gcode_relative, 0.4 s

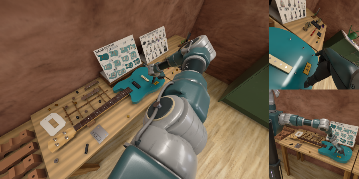R 256 -695 102, -1 -4 -100, -26 -97 4, 70, tips 15 -11 123, 15 104 124, 6 43 74, -10 40 66, -21 39 60. Base. Head -57 53. Camera 92 -70 769, 33 -50 -80, -84 -54 0

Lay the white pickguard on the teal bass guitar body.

G91 G1 X35.4 Y41.3 Z24.3 A0.6 B0.1 C-2.6 S48.1
M100 (thumb) 0.0 9.9 0.5
M100 (index) -0.1 -13.5 -4.8
